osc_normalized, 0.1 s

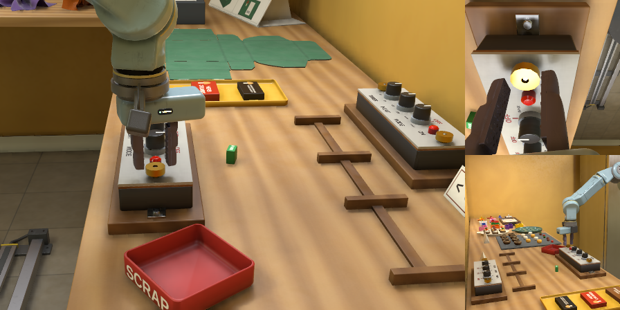R 545 -118 88, 0 0 -100, -97 -22 0, 30. Camera 571 -777 398, 12 90 -42, 99 -12 3

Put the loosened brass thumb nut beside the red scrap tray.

[0.001, 0.013, -0.002, 0.002, 0.000, -0.326, 0.16]
